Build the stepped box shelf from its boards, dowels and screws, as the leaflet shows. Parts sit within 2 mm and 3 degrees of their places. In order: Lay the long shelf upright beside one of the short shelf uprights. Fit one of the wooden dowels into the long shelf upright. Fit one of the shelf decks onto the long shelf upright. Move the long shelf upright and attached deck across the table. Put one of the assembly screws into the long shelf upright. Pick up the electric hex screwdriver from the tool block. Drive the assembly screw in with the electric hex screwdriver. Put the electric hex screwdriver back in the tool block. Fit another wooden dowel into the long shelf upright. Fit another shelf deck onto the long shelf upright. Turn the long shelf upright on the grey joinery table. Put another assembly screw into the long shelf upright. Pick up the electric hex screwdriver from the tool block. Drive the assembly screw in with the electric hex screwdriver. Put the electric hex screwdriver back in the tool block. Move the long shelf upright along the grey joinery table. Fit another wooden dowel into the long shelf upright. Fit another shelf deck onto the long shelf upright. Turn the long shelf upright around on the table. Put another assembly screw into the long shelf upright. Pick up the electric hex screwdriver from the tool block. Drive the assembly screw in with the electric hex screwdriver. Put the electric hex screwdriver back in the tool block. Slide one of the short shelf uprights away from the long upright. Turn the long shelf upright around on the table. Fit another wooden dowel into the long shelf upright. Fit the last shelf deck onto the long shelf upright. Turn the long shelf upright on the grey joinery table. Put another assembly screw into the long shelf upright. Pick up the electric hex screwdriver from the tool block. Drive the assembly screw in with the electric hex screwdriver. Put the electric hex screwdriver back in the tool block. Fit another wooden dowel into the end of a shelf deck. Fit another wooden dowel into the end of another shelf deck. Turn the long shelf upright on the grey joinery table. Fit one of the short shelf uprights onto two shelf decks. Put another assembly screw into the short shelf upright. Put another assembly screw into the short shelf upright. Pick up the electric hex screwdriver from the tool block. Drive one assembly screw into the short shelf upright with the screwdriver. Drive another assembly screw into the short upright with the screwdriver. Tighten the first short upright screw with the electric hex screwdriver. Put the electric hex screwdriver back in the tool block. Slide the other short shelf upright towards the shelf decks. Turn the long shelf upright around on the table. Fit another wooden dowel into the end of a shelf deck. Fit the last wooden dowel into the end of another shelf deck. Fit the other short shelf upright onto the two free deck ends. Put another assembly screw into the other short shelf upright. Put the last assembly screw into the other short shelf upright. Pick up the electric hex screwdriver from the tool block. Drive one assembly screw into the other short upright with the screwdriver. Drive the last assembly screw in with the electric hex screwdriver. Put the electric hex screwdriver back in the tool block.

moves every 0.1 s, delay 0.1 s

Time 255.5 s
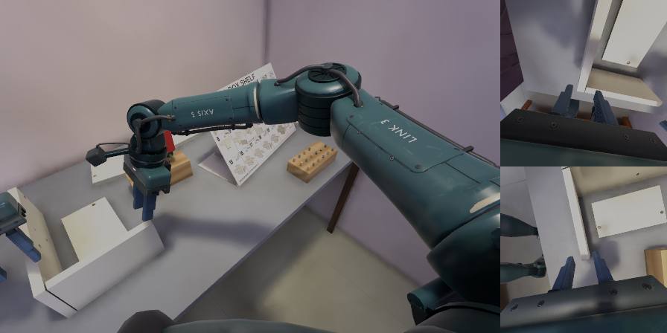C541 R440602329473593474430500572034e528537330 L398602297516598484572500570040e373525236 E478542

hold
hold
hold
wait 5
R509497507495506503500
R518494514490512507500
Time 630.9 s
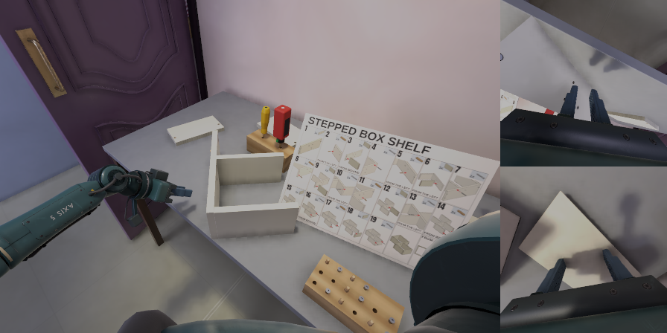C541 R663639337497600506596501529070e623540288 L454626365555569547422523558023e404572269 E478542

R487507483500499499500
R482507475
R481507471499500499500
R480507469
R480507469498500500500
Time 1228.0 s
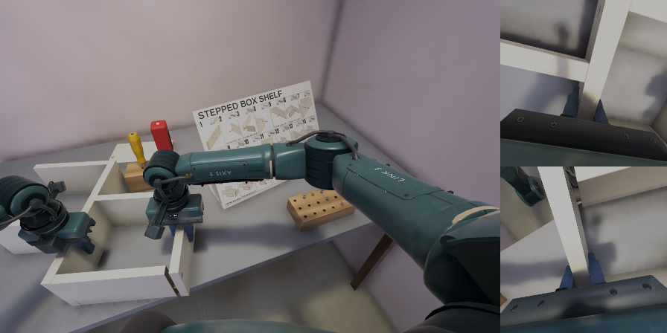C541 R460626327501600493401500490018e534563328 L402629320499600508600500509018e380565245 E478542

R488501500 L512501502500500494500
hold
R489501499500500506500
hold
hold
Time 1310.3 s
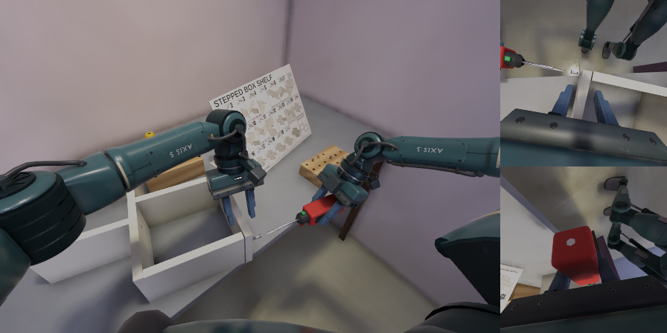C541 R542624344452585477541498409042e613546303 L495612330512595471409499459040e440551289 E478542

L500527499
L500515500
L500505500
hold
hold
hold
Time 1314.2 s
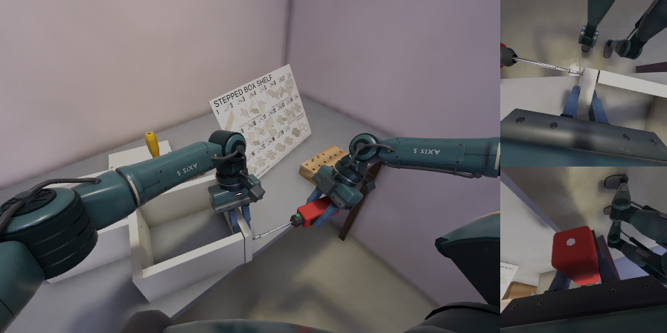C541 R538623341453585477541499409042e613547304 L495622330512595471409499459018e441557288 E478542

R494499498499500501500
hold
hold
hold
hold
R494499497
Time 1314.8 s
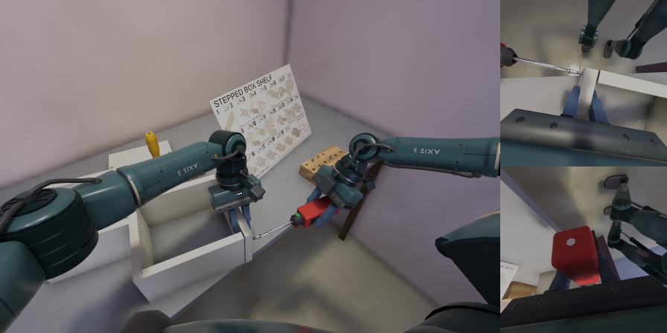C541 R538623342453585477542499409042e613547304 L495622330512595471409499459018e442557288 E478542

R493499497
hold
hold
R492499496
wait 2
R491499496
hold
R490499496
hold
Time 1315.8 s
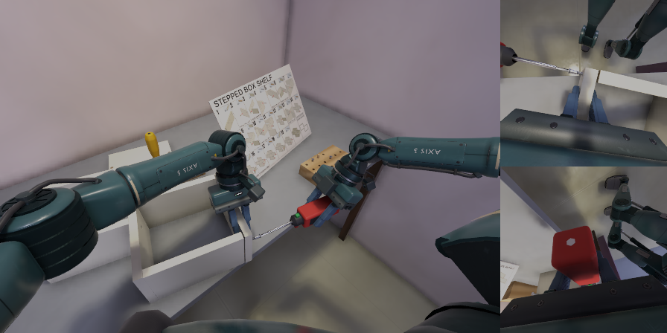C541 R538623342453585478541499409042e613546304 L495622330512595471409499458018e442557288 E478542

L506500503
hold
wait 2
R494499497 L503500501501499499500
R498500499 L501500500501500500500
R502500500 L501500500
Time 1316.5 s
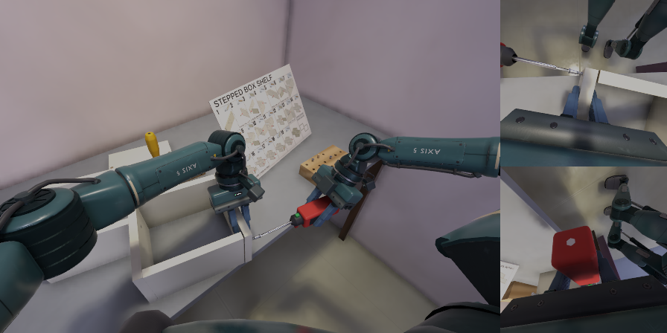C541 R538623341453585478541499409042e613546304 L495622330512595471409499458018e441557288 E478542

R506499502
R509499504
R509500504
R505500502
R502499501
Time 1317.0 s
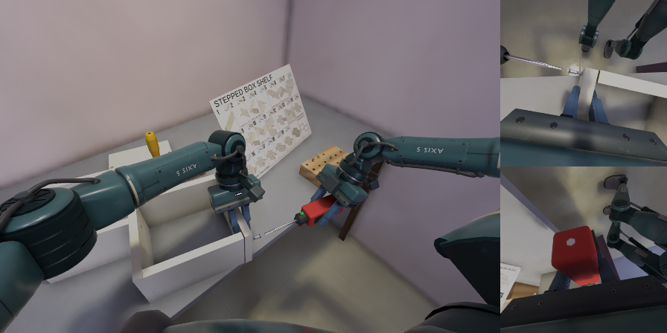C541 R541623343452584476542498409042e613546303 L495622330512595472409499459018e441557288 E478542

hold
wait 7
R499500500
R498501499
hold
hold
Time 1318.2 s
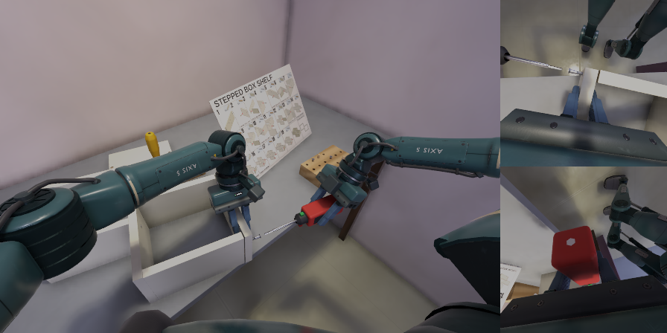C541 R541624343452585476542498409042e613547303 L495622330512595472409499459018e441557288 E478542

hold
hold
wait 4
R497499499
R495498498
R495498498
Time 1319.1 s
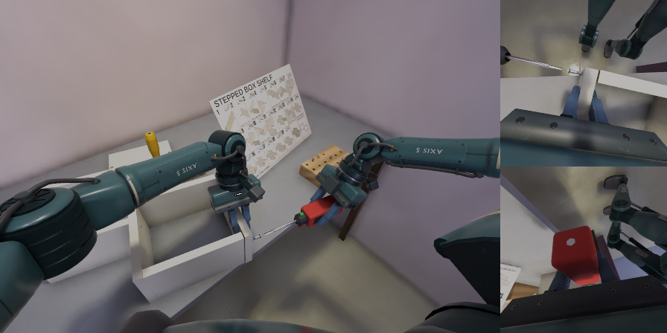C541 R540624342452585476541498409042e613547303 L495622330512595472409499459018e441557288 E478542

R497499499
R497499499
R498499499
R498499499
R498499499
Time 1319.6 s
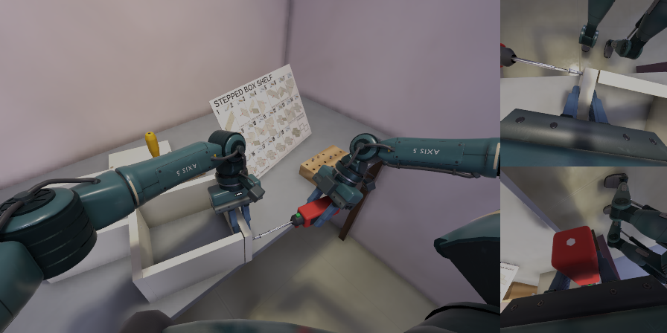C541 R538623342452585476541498409042e613547304 L495622330512595472409499459018e441557288 E478542

R497499499
R497499499
R497499499
R496499498 L503500501500499500500
hold
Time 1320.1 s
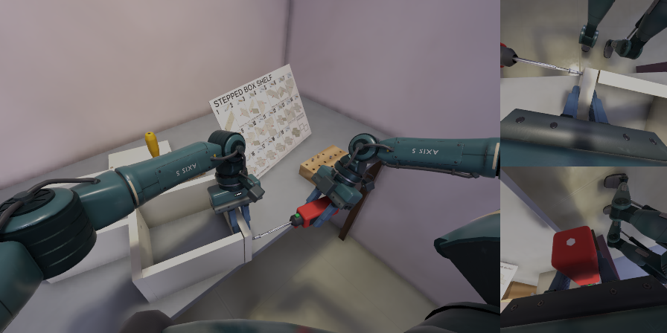C541 R538623342452585476542498409042e612547304 L495622330512595472409499459018e441557288 E478542

R495499498 L504500502501498499500
L505500502
R494499498 L506500502
hold
hold
R494500497
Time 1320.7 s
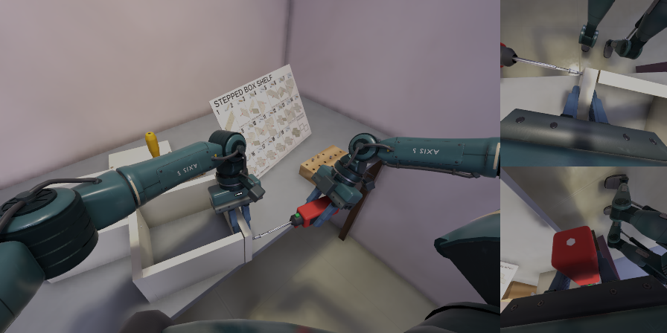C541 R538623342453585477542499409042e613547304 L495622330511595472409499459018e442557288 E478542

R493500497
hold
hold
R492499497
hold
R491499496
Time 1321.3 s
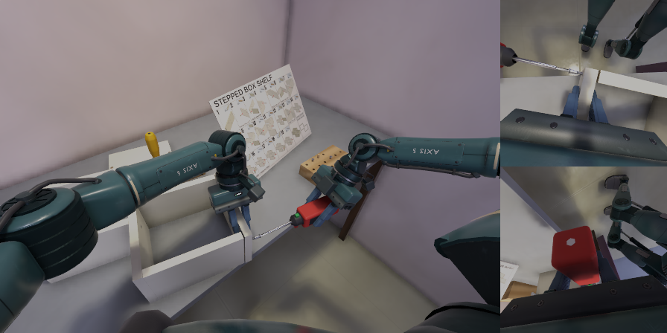C541 R538623342453585477542499409042e613547304 L495622330511595472409499459018e442557288 E478542

hold
hold
R490500496
L507500503
R490500495
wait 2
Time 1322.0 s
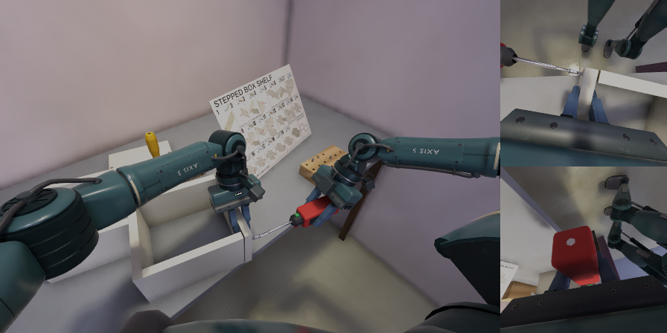C541 R538623342453585478542499409042e613547304 L495622330511595472409498459018e442557288 E478542

R493500497 L504500501501499499500
R497500499 L501500500500500500500
R501500500
R505500502
R508500504
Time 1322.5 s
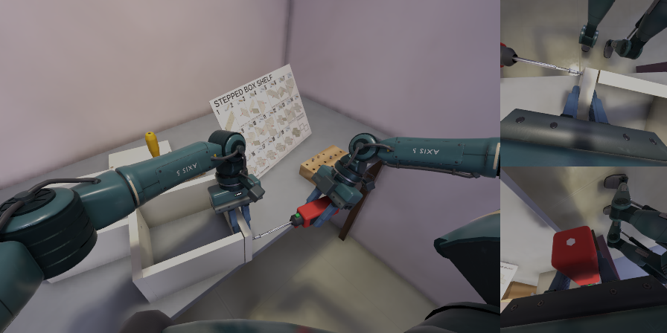C541 R538623341453585477542498409042e613547304 L495622330512595472409499459018e441557288 E478542

R509500504
R506499503
hold
hold
hold
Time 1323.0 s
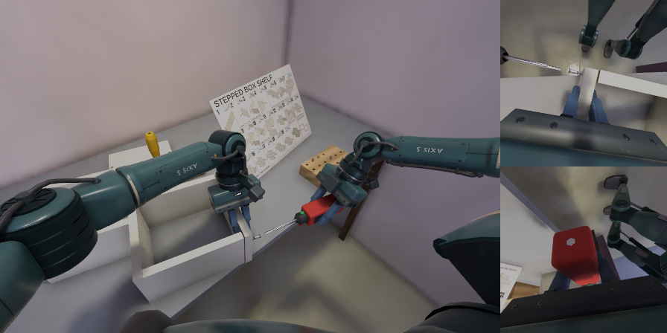C541 R541623343452585477541498409042e613547303 L495622330512595472409499459018e442557288 E478542

R505500501 L501500500500500500522
R508500503
R507499503
hold
hold
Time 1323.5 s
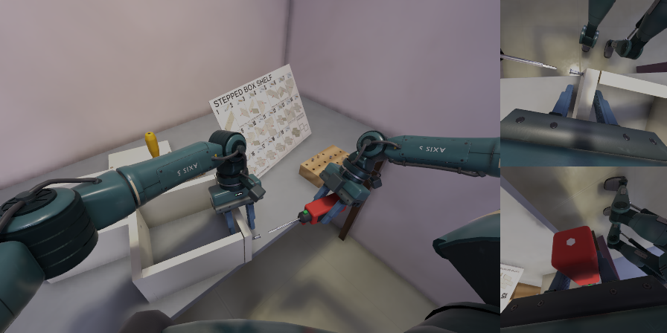C541 R543623344452584476542498409042e613547303 L495622330512595472409499459040e442557288 E478542

L499498500
L500488500
L500476500
L500465500
L500460499
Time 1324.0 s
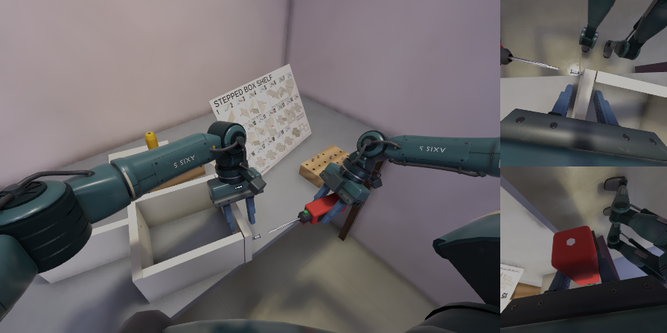C541 R543623344452585476542498409042e614547303 L495615330512595472409499459040e440554289 E478542

L500465499
L499475500
L500487500
L500496500
hold
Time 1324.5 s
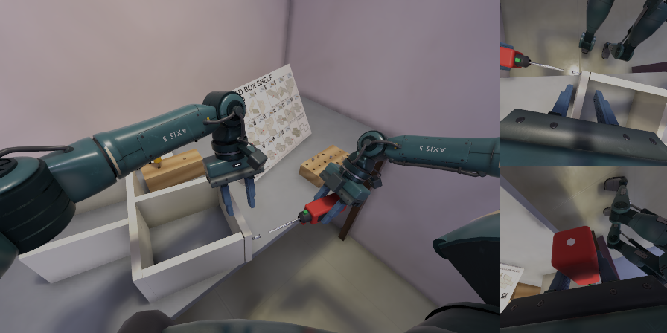C541 R543623344452585476542498409042e614547303 L495601330512595472409499458040e438547290 E478542

hold
R506496506501500500500 L500497493506501506500
R510495510501500501500 L500494487513502512500
R504502502501500501500 L498494482520503516500
R496512491502500500500 L495497480525503516500e486482499
R495511491 L493502479528505512500e483485498
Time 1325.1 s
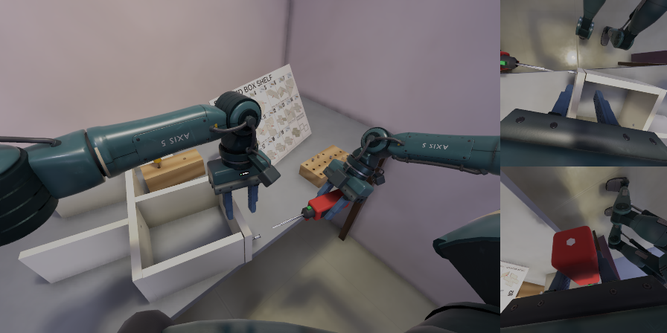C541 R545623346451584477541500409042e614546303 L495599325496599489409492460040e434542290 E478542

L494506479530507507500e483489497
L500510479530509501500
L507512477527510495500
L512510479521510491500
L513507484514508491500
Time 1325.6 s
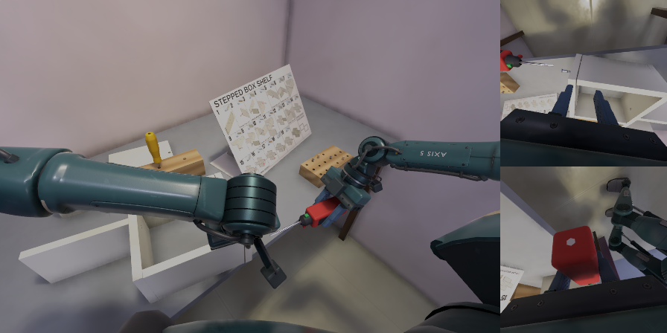C541 R544626344451585479542501409042e614547302 L493603315488592538405500468040e426537288 E478542

L508503491506505494500
L503501497
L500500500500500500500
hold
L500500500
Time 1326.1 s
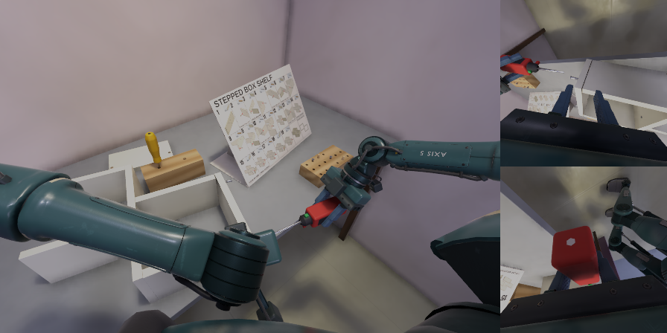C541 R544626344452585479542501409042e614547302 L497605309502584554403515479040e425539288 E478542

hold
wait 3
R497497500
R495496501
R494495501
R494495501
